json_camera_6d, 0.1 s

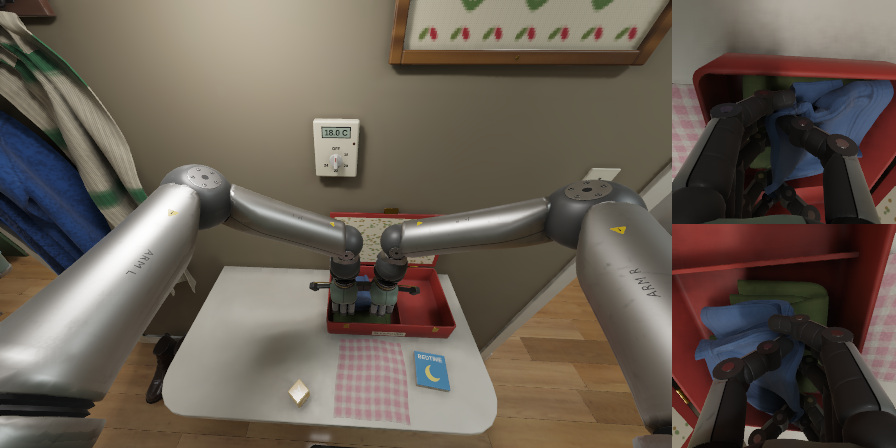R 134 254 709, 1 68 73, -5 73 -68, 0, tips 0 0 140, 23 -5 140, 0 17 148, -23 6 145. L 23 252 712, 1 68 73, 5 -73 68, 0, tips 0 2 140, 23 1 141, 0 -16 147, -23 -7 145. Base. Camera 718, 0 -77 -64
{"right": {"position": [0.134, 0.254, 0.709], "rotation": [0.999, 0.033, -0.042, -0.052, 0.733, -0.678], "gripper": 0.000, "thumb": [0.000, 0.000, 0.140], "index": [0.023, -0.005, 0.140], "middle": [0.000, 0.017, 0.148], "ring": [-0.023, 0.006, 0.145]}, "left": {"position": [0.023, 0.252, 0.712], "rotation": [-0.999, -0.032, 0.039, 0.050, -0.729, 0.683], "gripper": 0.000, "thumb": [0.000, 0.002, 0.140], "index": [0.023, 0.001, 0.141], "middle": [0.000, -0.016, 0.147], "ring": [-0.023, -0.007, 0.145]}, "base": [0.000, 0.000, 0.000]}

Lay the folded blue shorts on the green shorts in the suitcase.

{"right": {"position": [0.135, 0.259, 0.708], "rotation": [0.999, 0.038, -0.037, -0.053, 0.695, -0.717], "gripper": 0.000, "thumb": [0.000, 0.019, 0.128], "index": [0.023, -0.004, 0.140], "middle": [0.000, -0.007, 0.138], "ring": [-0.023, -0.007, 0.138]}, "left": {"position": [0.023, 0.256, 0.712], "rotation": [-0.999, -0.030, 0.041, 0.050, -0.692, 0.721], "gripper": 0.000, "thumb": [0.000, -0.016, 0.128], "index": [0.023, 0.005, 0.139], "middle": [0.000, 0.004, 0.139], "ring": [-0.023, 0.004, 0.139]}, "base": [0.000, 0.000, 0.000]}
